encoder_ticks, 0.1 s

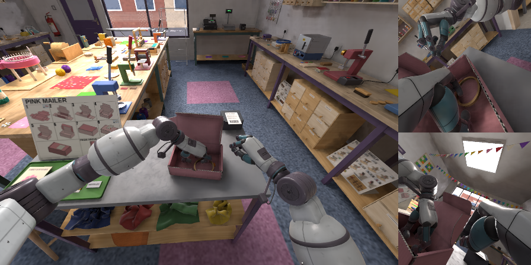R joints 14 23 -1 132 48 -33 -18, 617 -147 139, 68 40 -62, 54 30 78, 0, tips 20 49 154, 25 65 155, 9 54 93. L joints 70 38 -60 106 77 -64 -42, 638 14 14, 14 -2 -99, 5 100 -2, 25, tips 24 -27 133, 25 -89 135, 8 -54 93. Torso joints 482. Base. Head 0 42. Camera 198 0 602, 74 0 -67, 0 -100 0
2210,2310,2037,3547,2595,1675,1841,0,20,49,154,25,65,155,9,54,93,2849,2481,1365,3251,2919,1319,1574,25,24,-27,133,25,-89,135,8,-54,93,482,0,0,2048,2048,2526

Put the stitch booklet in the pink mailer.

2210,2310,2037,3547,2595,1675,1841,1,22,58,152,26,58,153,9,54,89,2855,2483,1369,3259,2922,1311,1582,25,24,-27,133,25,-89,135,8,-54,93,482,0,0,2048,2047,2526
